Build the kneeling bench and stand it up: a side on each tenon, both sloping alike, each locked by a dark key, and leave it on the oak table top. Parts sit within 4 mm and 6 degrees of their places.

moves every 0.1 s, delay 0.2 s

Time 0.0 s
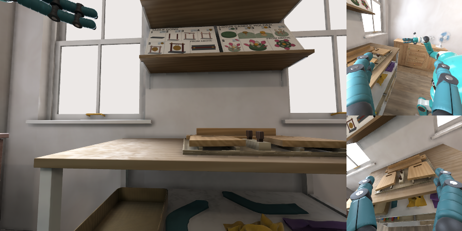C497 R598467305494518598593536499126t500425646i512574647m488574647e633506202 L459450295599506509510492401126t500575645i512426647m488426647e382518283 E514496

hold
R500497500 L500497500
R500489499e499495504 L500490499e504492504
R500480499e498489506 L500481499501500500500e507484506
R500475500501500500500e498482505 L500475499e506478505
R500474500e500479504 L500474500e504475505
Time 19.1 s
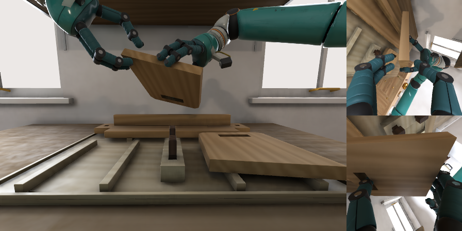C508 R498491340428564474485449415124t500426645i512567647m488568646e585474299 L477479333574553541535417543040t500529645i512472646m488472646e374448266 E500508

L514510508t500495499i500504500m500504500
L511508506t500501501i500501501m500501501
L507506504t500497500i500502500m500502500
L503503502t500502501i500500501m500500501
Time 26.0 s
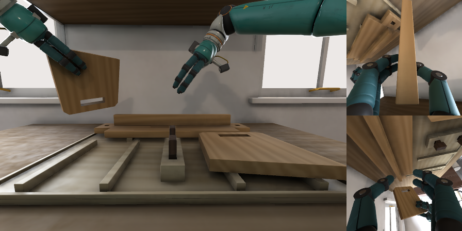C508 R504497358442581497492490401038t500471645i512526646m488526646e580469301 L430481351534557575423471557014t500516644i512485645m488485646e365449248 E500508

R492507506506498498500 L490501507492485493500
R491508506506499497500 L492503506492485493500
R490508506506499497500 L494505506493485492500
R489508506506498498500 L496506506493485492500
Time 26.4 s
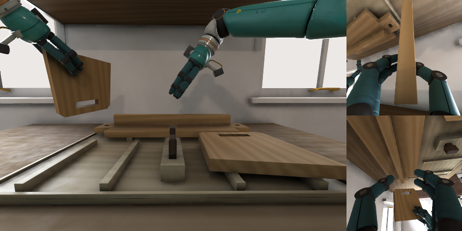C508 R500500361445583502495499400042t500469646i512529647m488529647e577469302 L425482354525563573410487542014t500516644i512485645m488485646e367448251 E500508

R490508506506498498500 L499509506492486492500
R490508505506498498500 L502511506492486493500
R489507506506498498500 L504513506492485493500
R489507506506499498500 L506513505493485493500t500480491i500516494m500518492
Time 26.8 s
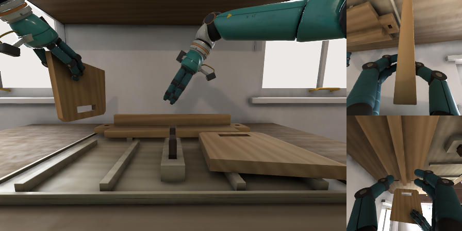C508 R497503363447585507497507400043t500469646i512529647m488529647e574470303 L424486356518569570403501524014t500516644i512485645m488485646e368448255 E500508

R491507505505499498500 L505511505494488494500
R494505503504499498500 L504508504495491495500
R496503502503499499500 L502505502497494496500
R497502501 L501503500499497498500
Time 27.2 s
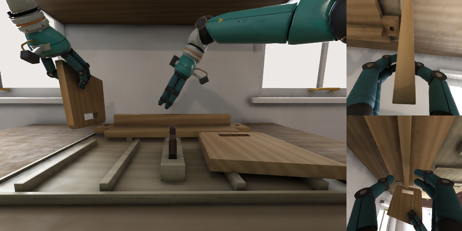C508 R492506366450585513500516401043t500469646i512529647m488529647e571470303 L427492359512575565401513503014t500516644i512485645m488485646e372448263 E500508

L501501500499498499500
hold
hold
hold
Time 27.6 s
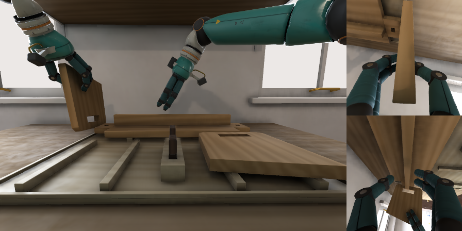C508 R491507366450585514501517401043t500469646i512529647m488529647e570470303 L427493359511576564401515499014t500516644i512485645m488485646e373449264 E500508

R499508499501501500500t500501500i500499500m500499500
R499517499502501500500t500503500i500497500m500497500
R499521499t500505499
R499519499t500503500i500497500m500497500
